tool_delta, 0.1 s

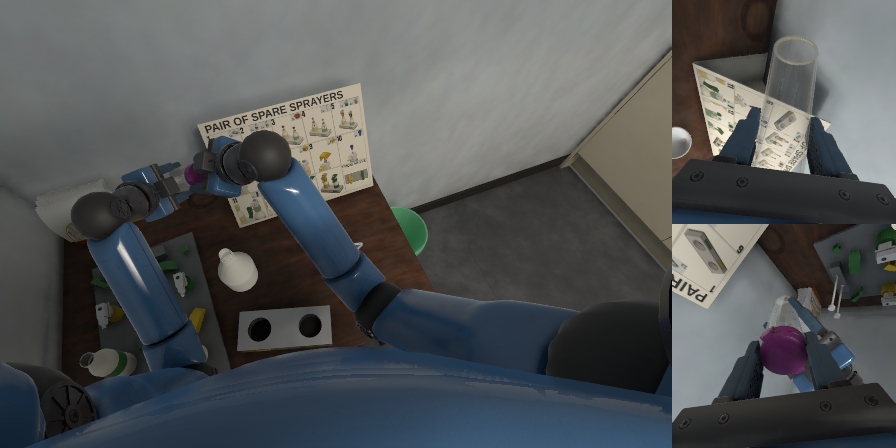R -262 506 380, -71 62 32, -8 38 -92, 48. L -344 578 419, 9 64 76, -33 -70 63, 52. Base. Camera 830, 0 88 47, 100 0 0

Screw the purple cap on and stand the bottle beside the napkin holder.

R500500500500500555490 L500500501492500496490 B500500500
